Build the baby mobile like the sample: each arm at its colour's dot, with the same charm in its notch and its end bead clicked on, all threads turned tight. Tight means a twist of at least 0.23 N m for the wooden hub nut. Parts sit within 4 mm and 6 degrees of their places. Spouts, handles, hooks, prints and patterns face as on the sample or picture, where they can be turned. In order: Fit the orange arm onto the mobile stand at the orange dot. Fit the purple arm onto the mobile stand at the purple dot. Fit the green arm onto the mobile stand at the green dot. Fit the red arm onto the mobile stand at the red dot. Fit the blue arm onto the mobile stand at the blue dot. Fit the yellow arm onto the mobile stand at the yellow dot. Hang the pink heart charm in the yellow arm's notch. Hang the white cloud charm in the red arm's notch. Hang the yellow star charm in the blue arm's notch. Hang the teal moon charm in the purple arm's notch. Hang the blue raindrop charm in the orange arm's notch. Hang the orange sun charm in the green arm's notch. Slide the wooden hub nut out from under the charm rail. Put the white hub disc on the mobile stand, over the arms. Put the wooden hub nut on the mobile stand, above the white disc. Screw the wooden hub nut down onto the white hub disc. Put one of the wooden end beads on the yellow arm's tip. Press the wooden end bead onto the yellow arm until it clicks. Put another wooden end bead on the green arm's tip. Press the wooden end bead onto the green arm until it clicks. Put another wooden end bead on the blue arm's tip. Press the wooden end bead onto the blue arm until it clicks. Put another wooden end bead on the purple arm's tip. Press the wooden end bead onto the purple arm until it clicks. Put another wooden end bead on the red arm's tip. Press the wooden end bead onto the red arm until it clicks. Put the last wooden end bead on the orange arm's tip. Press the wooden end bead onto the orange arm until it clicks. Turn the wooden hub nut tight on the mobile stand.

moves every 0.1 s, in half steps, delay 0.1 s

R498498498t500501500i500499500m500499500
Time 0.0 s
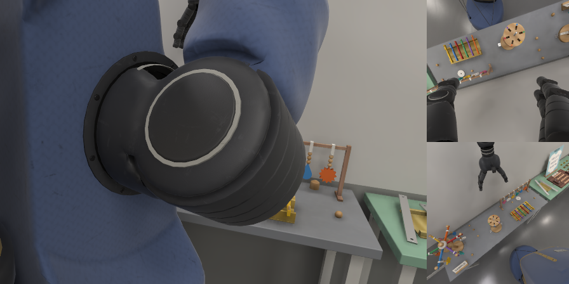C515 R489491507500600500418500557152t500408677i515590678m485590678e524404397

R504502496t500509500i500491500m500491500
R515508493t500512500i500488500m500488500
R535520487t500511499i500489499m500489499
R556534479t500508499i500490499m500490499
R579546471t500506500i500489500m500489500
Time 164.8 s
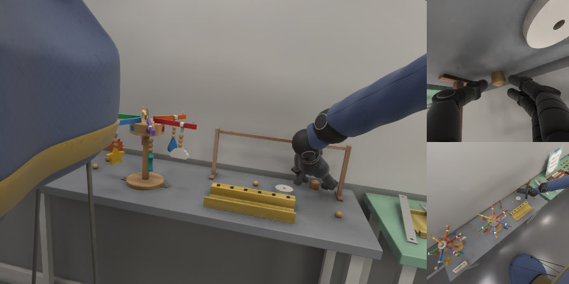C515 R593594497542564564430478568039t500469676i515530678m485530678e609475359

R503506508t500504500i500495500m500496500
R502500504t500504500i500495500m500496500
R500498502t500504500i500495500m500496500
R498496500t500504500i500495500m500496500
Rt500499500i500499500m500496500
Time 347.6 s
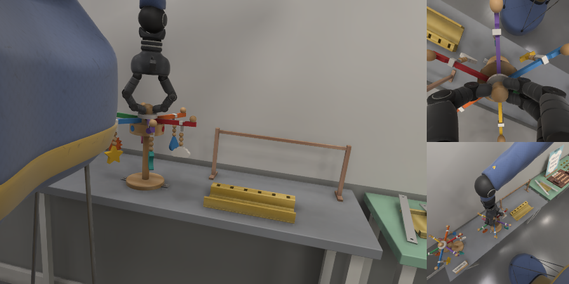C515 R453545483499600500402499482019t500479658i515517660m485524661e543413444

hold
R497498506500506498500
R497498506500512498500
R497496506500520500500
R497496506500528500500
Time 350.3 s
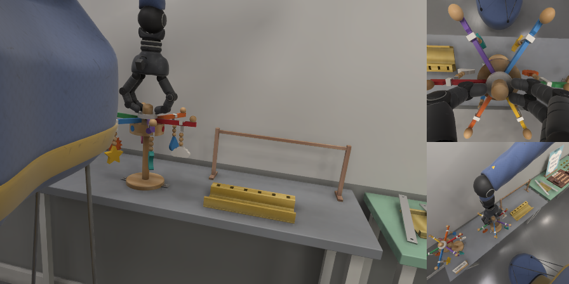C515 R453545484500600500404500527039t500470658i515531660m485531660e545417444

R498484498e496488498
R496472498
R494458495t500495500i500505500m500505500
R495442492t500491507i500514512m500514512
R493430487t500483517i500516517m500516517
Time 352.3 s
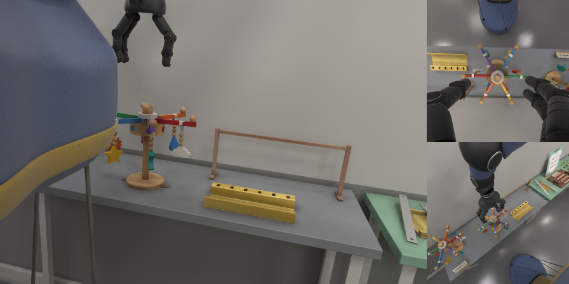C515 R450505476500600500404500527110t500433676i515566678m485565678e543386430

R496498498
hold
hold
hold
hold
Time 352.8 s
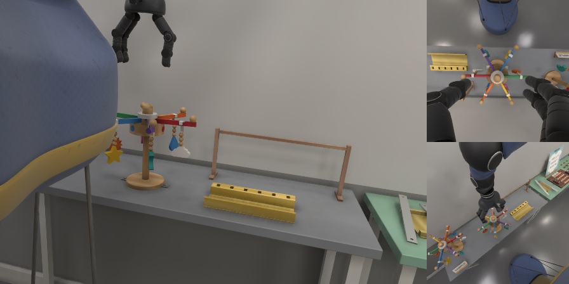C515 R450505476500600500404500527110t500433676i515566678m485565678e543386430

done
